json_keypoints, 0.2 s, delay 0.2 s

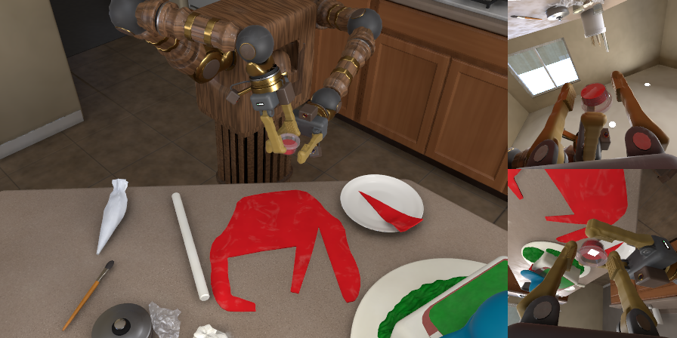R 470 -359 235, 34 9 -94, -26 97 0, 50. L 476 -361 208, 26 -97 0, 97 26 0, 60. Camera 1001 -973 845, -54 53 -65, 71 71 -1
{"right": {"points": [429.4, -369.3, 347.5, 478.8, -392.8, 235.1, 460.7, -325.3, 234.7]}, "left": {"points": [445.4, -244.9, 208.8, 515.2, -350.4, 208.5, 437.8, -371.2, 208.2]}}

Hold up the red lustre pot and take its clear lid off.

{"right": {"points": [429.5, -369.4, 347.4, 478.1, -390.1, 235.0, 461.6, -328.1, 234.8]}, "left": {"points": [445.2, -244.6, 208.6, 505.7, -352.5, 209.1, 447.7, -368.3, 209.2]}}
